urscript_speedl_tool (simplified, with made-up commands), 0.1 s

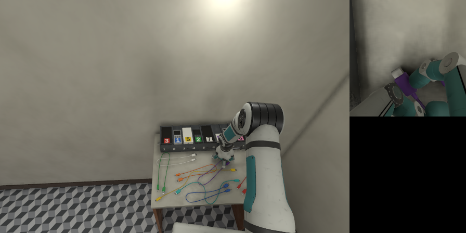R 321 916 573, 18 97 15, -75 23 -63, 39, tips 0 28 100, 14 -3 132, 16 22 108, -16 22 108, -15 -3 133. Base. Camera 922, 0 69 73, 100 0 0

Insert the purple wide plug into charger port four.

speedl(in_tool([0.003, -0.017, -0.038, 0.00, 0.00, 0.00]), a=5)
rq_move(193)
set_thumb([0.000, 0.000, 0.000])
set_index([0.000, 0.000, 0.000])
set_middle([0.000, 0.000, 0.000])
set_ring([0.000, 0.000, 0.000])
set_little([0.000, 0.000, 0.000])
set_base([0.000, 0.000, 0.00])
